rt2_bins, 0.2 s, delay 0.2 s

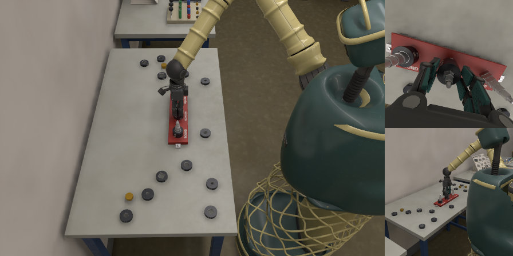R 653 -234 77, 0 1 -100, 9 -100 -1, 50. Base. Camera 509 769 1153, 5 -64 -77, -100 -8 1

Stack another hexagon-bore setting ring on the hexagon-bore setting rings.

0 128 128 133 128 128 128 104 128 128 128
